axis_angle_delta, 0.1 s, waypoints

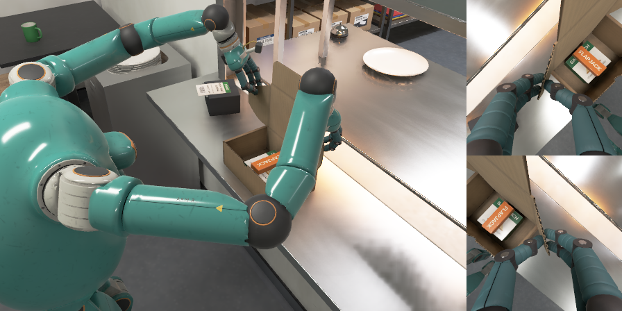R 588 -256 1100, 38 23 -90, 68 -73 10, 0, tips 0 -8 145, 12 6 146, -12 9 147. L 594 47 1102, 37 -26 -89, -74 -66 -11, 0, tips 0 7 145, 12 -6 146, -12 -11 147. Base. Camera -38 -873 1737, 41 67 -62, 85 -52 -1

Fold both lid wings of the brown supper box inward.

right position: -1.2 1.2 0.0; rotation: 0.17 0.11 -0.98 13.2; thumb: 0.0 1.2 -0.6; index: 0.0 -0.6 -0.2; middle: 0.0 -1.2 -0.5
left position: -1.0 -0.9 0.0; rotation: -0.18 0.16 0.97 12.0; thumb: 0.0 -1.3 -0.6; index: 0.0 0.9 -0.4; middle: 0.0 1.2 -0.5
base: 0.0 0.0 0.0
